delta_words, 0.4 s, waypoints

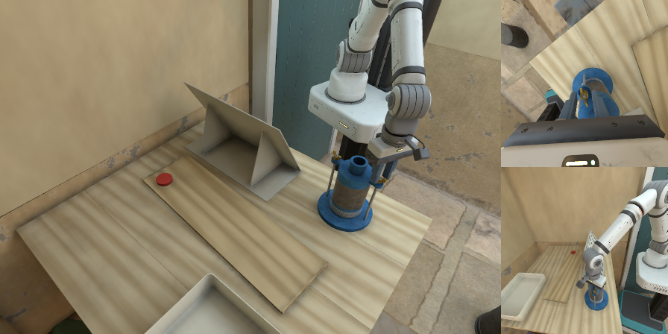R 344 581 602, 0 100 0, -94 0 -35, 28. Base. Camera 778, 0 67 74, 100 0 0

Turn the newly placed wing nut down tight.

R right 6 up 16 away 16 tipaway 0 close 28 B500500500
